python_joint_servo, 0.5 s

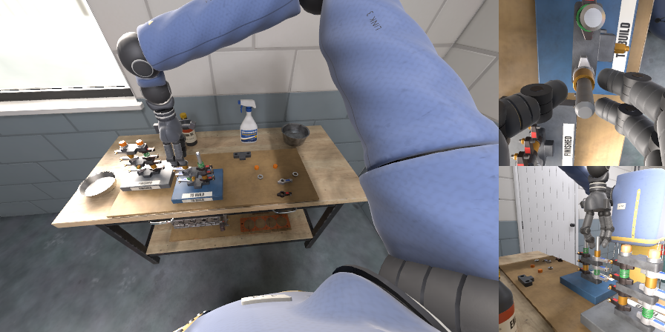R joints 118 10 -110 105 -68 22 14, 677 109 205, 0 1 -100, -99 17 0, 26, tips 0 -25 176, 15 24 178, -15 23 178. Torso joints 698. Base. Head -15 45. Camera 136 -24 655, 67 -18 -72, -26 -97 0
arm.servo_j([2.052, 0.174, -1.923, 1.837, -1.184, 0.382, 0.252])
arm.gripper.move(0.026)
arm.move_thumb(0.000, -0.025, 0.176)
arm.move_index(0.015, 0.024, 0.178)
arm.move_middle(-0.015, 0.023, 0.178)
torso.move(0.698)
base.move(0.000, 0.000, 0.000)
head.move(-0.264, 0.792)

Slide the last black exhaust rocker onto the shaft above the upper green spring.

arm.servo_j([2.149, 0.301, -1.887, 1.951, -1.230, 0.457, 0.240])
arm.gripper.move(0.029)
arm.move_thumb(0.000, -0.026, 0.176)
arm.move_middle(-0.015, 0.025, 0.178)
